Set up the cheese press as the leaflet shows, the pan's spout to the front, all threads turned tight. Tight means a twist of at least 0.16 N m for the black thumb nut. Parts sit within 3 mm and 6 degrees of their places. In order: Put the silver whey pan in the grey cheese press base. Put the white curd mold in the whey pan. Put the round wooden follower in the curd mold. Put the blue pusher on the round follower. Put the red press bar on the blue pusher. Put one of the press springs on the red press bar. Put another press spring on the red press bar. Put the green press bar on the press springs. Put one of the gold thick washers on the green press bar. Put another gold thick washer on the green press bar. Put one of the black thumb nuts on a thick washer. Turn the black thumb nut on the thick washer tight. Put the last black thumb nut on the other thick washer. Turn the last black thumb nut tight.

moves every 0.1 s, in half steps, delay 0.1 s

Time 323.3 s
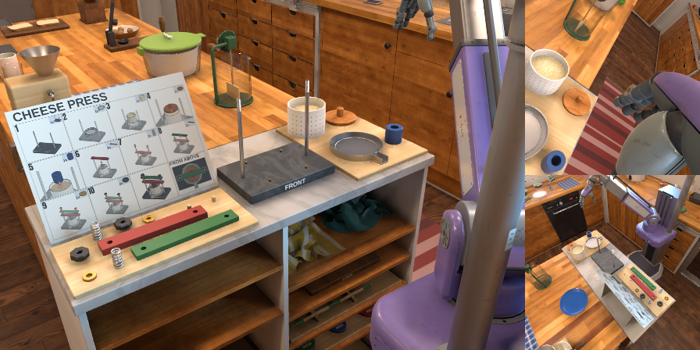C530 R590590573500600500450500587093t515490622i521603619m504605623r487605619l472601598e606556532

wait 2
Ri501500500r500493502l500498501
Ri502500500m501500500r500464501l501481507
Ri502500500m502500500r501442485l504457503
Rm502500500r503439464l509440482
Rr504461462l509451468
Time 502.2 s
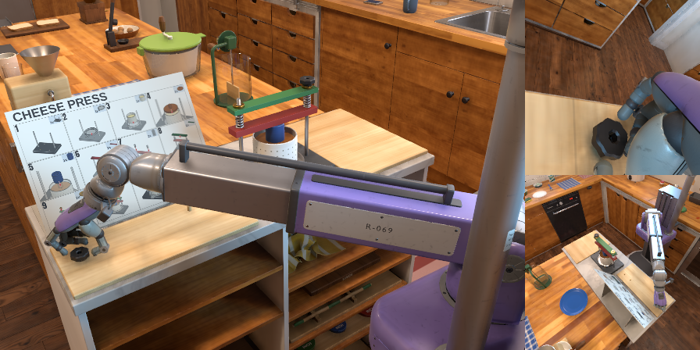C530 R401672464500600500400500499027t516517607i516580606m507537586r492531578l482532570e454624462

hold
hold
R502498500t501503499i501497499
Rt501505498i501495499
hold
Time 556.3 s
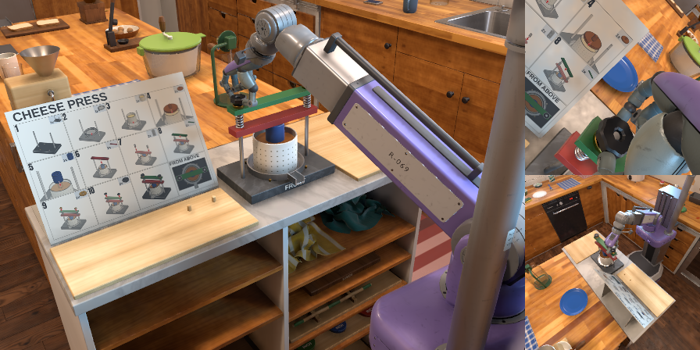C530 R484619534500600500432500574013t517524605i517572605m507532570r492529564l483531556e522581501

R504496500500522500500
hold
hold
hold
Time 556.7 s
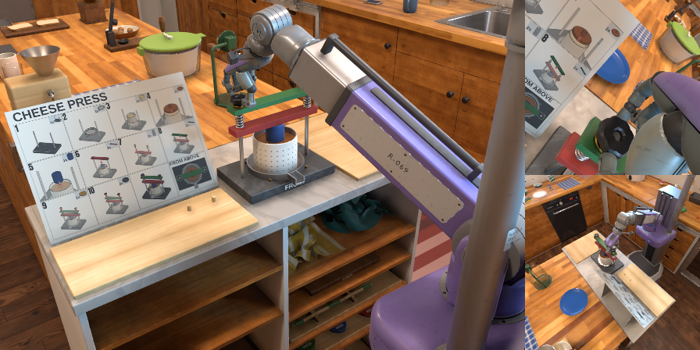C530 R484619534500600500441500581013t516524605i517572605m507532570r492529564l483531556e520581499

R504496500500514500500
R504496500500526500500
R504496500500522500500
hold
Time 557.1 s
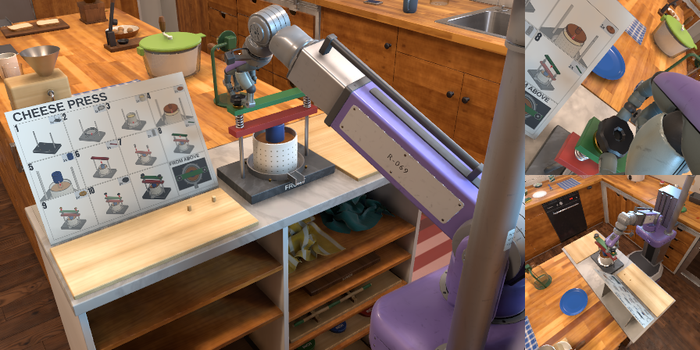C530 R484619534500600500448500585013t515524605i517572605m507532570r492529564l483531556e519581498

R504496500
hold
hold
R504498500498510500500
R502498500498518500500
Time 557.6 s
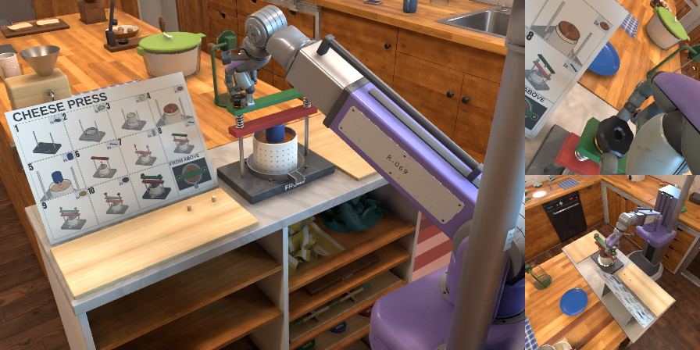C530 R484619534500600500452500588013t515524604i517572605m507532570r492529564l483531556e518581497

R502496500500518500500
hold
hold
hold
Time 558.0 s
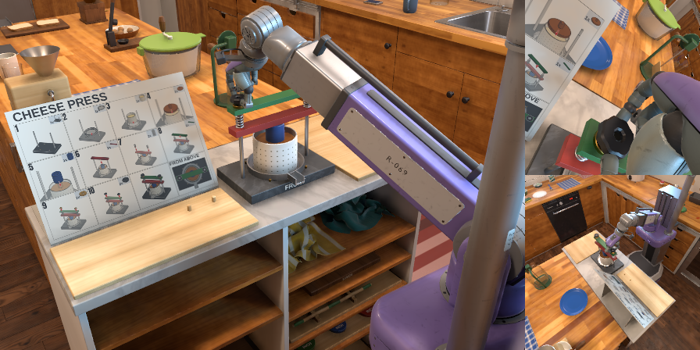C530 R484619534500600500459500591013t514524604i517571605m507532570r492529564l483531556e516581496

hold
R504496500
Rt506518493
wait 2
R504496498500510500500
R504496498500518500500
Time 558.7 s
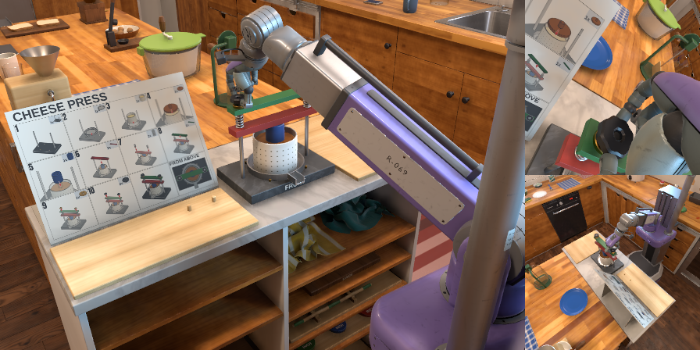C530 R484619534500600500460500591013t515524604i517571605m507532570r492529564l483531556e516581496

R504496498500516500500
hold
hold
Rt504514496i502486494
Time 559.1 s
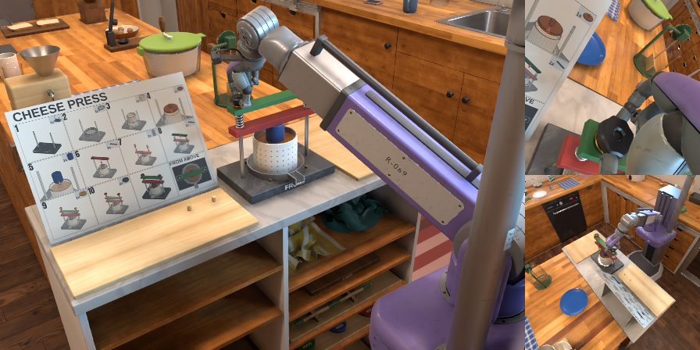C530 R484619534500600500467500594014t515524605i517572605m507532570r492529564l483531556e514581495

Rt502505499i501495498
Rt500499500i500501500r500499500
Rr500500499
Rt500499500r500501500
Rt500499500i500500499r500501500
Rt499497501i499502499
Rt500493502i499506500m500501505r500500503l500499504
Ri498507502m500502509r500499506l500500505
Rt501496501i499504502m500502509r499501509l500501510
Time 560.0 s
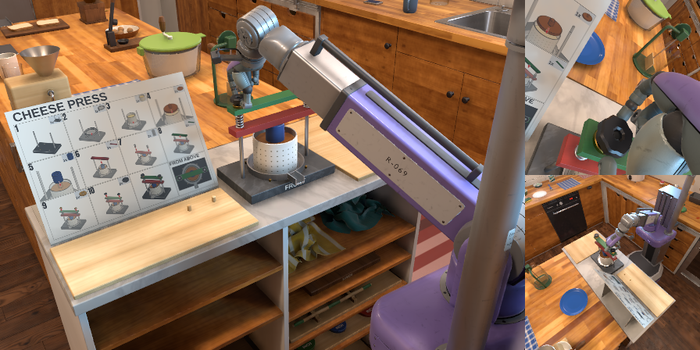C530 R484619534500600500467500594020t514520606i516576605m507533571r492529565l483531557e514581495

R502494500m500503509l500501508
R502474502m499502507r499502505l500500503
R504450502t501500500m499501506r500501503l500501502
R506434499500494500500m500501504r500501503l500501502
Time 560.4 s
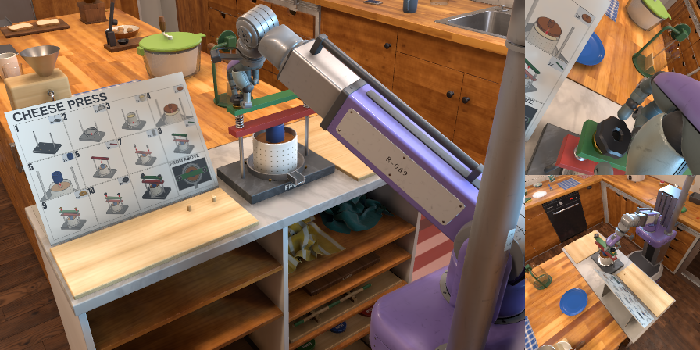C530 R484618534500600500467500594027t515516607i516580607m507536583r491530575l482531566e514579495

R508432495500488500500l500501505
R511442493500478500500
R515450490498470502500
R519454488498462502500
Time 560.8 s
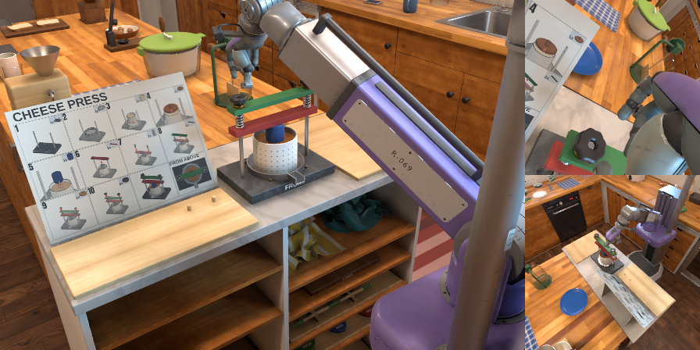C530 R485606533500600500460500592028t516516607i516580607m507536586r491531578l482532569e516569496

R519452486500458500500
R519454486500460500500
R517456486500462500500
R515464490500470500500
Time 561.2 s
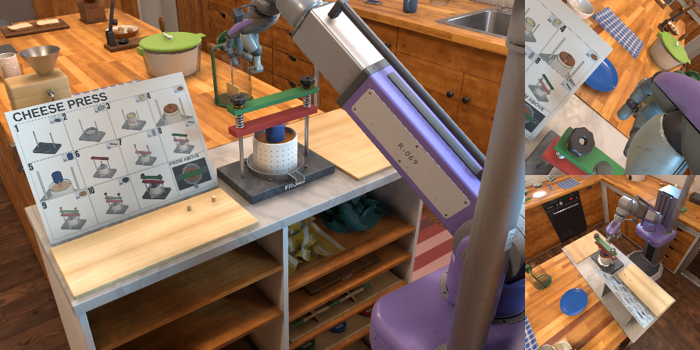C530 R488597530500600500438500578028t516516607i516580607m507536587r491531578l482532570e523562498

R511472493500478500500
R508486495498488500500
hold
hold
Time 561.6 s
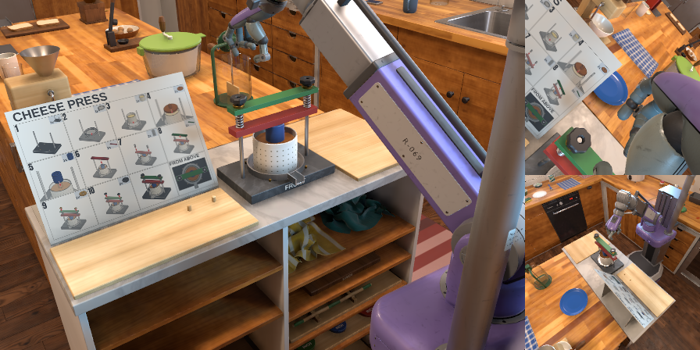C530 R489591529500600500426500567028t516516607i516580607m507536587r491531578l482532570e526557500

hold
hold
hold
R502500502
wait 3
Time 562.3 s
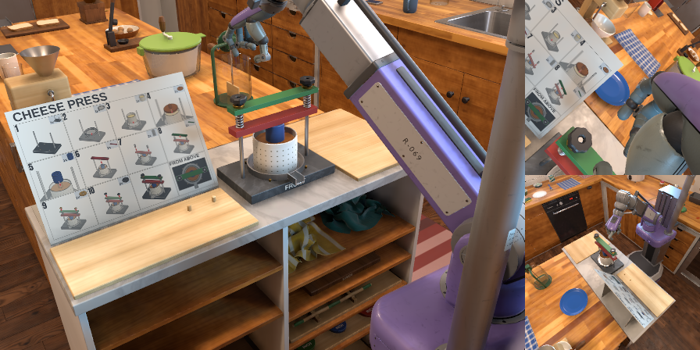C530 R489592529500600499426501567028t516516607i516580607m507536587r491531578l482532570e527557500

hold
hold
hold
hold
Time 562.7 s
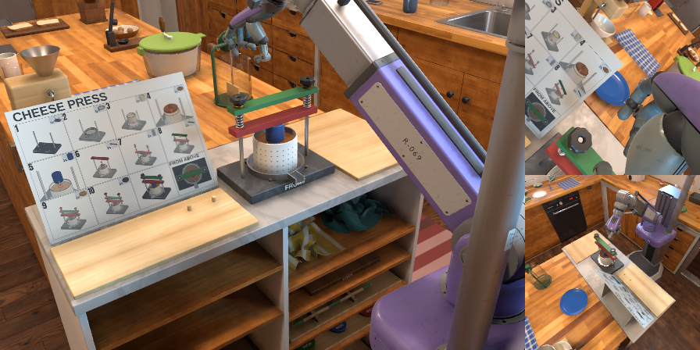C530 R489592529500600499426501567028t516516607i516580607m507536587r491531578l482532570e527557500

hold
hold
hold
hold
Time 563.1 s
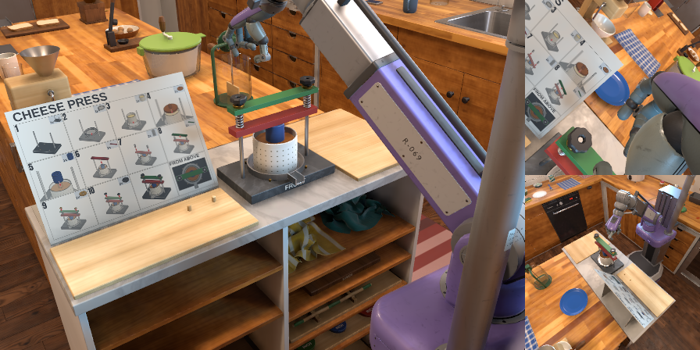C530 R489592529500600499426501567028t516516607i516580607m507537587r491531578l482532570e527557500

done
